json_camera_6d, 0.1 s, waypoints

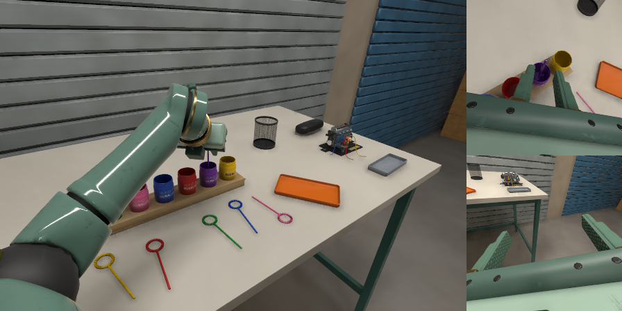R 727 191 292, -11 -35 93, 94 -34 -2, 110. L -63 -14 626, 8 27 96, 99 8 -10, 30. Camera 407, 4 -89 -45
{"right": {"position": [0.727, 0.191, 0.292], "rotation": [-0.319, -0.874, -0.367, 0.942, -0.335, -0.020], "gripper": 0.110}, "left": {"position": [-0.063, -0.014, 0.626], "rotation": [0.106, -0.960, 0.260, 0.991, 0.082, -0.104], "gripper": 0.030}}

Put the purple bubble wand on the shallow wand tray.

{"right": {"position": [0.727, 0.191, 0.292], "rotation": [-0.315, -0.876, -0.364, 0.944, -0.330, -0.024], "gripper": 0.110}, "left": {"position": [-0.063, -0.008, 0.646], "rotation": [0.113, -0.960, 0.257, 0.990, 0.087, -0.111], "gripper": 0.020}}
